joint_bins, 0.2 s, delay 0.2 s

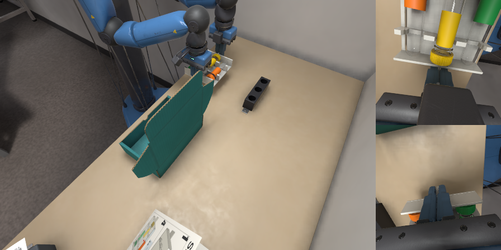R joints -18 3 109 0 -111 -71, 426 -104 95, 0 0 -100, -100 2 0, 5. L joints -23 5 106 0 -111 -68, 429 71 95, 0 0 -100, -100 2 0, 5. Torso joints 735. Base. Camera 731 -566 617, -33 43 -84, 82 58 -3

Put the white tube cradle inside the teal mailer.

128 128 128 128 128 128 0 128 128 129 128 127 128 0 128 128 128 128
